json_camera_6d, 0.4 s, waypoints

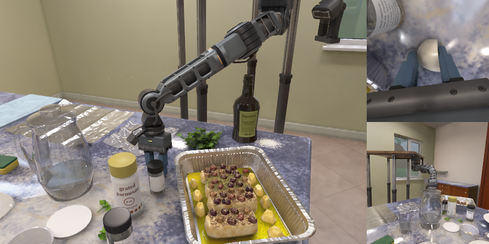R -82 154 872, 6 96 27, -89 -7 44, 37. Camera 528, -4 -90 -43
{"arm": {"position": [-0.082, 0.154, 0.872], "rotation": [-0.444, 0.267, -0.856, -0.894, -0.067, 0.442], "gripper": 0.037}}

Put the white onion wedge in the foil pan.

{"arm": {"position": [-0.084, 0.137, 0.865], "rotation": [-0.444, 0.267, -0.856, -0.894, -0.068, 0.443], "gripper": 0.035}}
